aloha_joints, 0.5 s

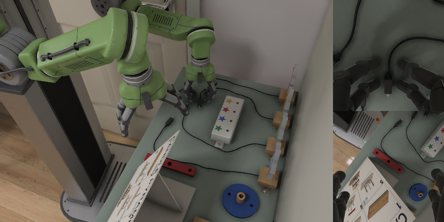R joints 5 -60 92 85 125 155 82, 351 -179 251, 3 16 -99, 84 53 12, 126, tips 18 -74 147, 18 74 147, -18 74 147, -18 -74 147. L joints -11 -31 58 60 148 104 -12, 401 130 18, 1 -1 -100, 99 16 0, 25, tips 18 20 147, 18 -20 147, -18 -20 147, -18 20 147. Torso joints 814. Base. Camera 545 -598 782, -24 62 -75, 96 28 -7
[-0.198, -0.541, 1.009, 1.049, 2.583, 1.820, -0.210, 0.20, 0.018, 0.020, 0.147, 0.018, -0.020, 0.147, -0.018, -0.020, 0.147, -0.018, 0.020, 0.147, 0.085, -1.053, 1.614, 1.477, 2.179, 2.697, 1.424, 1.00, 0.018, -0.074, 0.147, 0.018, 0.074, 0.147, -0.018, 0.074, 0.147, -0.018, -0.074, 0.147, 0.814, 0.000, 0.000, 0.000]

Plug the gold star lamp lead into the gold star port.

[-0.197, -0.534, 0.999, 1.045, 2.588, 1.811, -0.207, 0.20, 0.018, 0.020, 0.147, 0.018, -0.021, 0.147, -0.018, -0.021, 0.147, -0.018, 0.021, 0.147, 0.085, -1.052, 1.615, 1.476, 2.179, 2.698, 1.423, 1.00, 0.018, -0.074, 0.147, 0.018, 0.074, 0.147, -0.018, 0.074, 0.147, -0.018, -0.074, 0.147, 0.814, 0.000, 0.000, 0.000]
